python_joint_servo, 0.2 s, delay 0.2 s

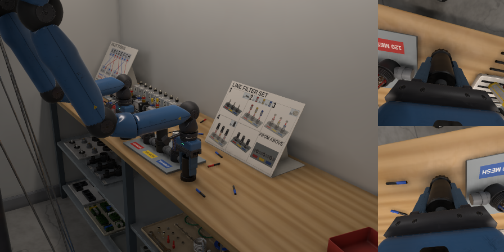R joints 3 17 76 0 -93 -3, 538 -241 40, -1 0 -100, 0 100 0, 47. L joints 4 16 77 0 -93 -4, 533 250 42, 0 1 -100, 0 100 1, 47. Torso joints 818. Base. Camera -235 -1323 711, 54 76 -35, 81 -58 0
right.servo_j([0.054, 0.296, 1.320, 0.000, -1.623, -0.053])
right.gripper.move(0.047)
left.servo_j([0.073, 0.279, 1.351, -0.005, -1.630, -0.077])
left.gripper.move(0.047)
torso.move(0.818)
base.move(0.000, 0.000, 0.000)

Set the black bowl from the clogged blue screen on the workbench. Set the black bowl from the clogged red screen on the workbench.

right.servo_j([0.055, 0.295, 1.322, 0.001, -1.623, -0.056])
right.gripper.move(0.063)
left.servo_j([0.071, 0.277, 1.348, -0.006, -1.625, -0.074])
left.gripper.move(0.063)
